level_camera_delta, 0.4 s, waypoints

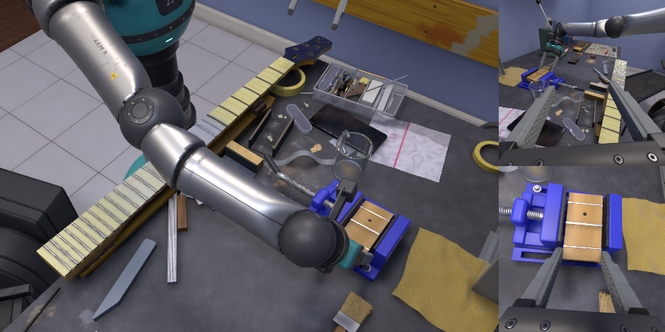R 170 677 376, 43 81 40, 78 -10 -62, 55. L 128 505 801, -32 17 -93, -94 -18 29, 80. Camera 719, 0 77 63, 100 0 0

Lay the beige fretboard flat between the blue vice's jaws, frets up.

R500508500500500500515 L500500500
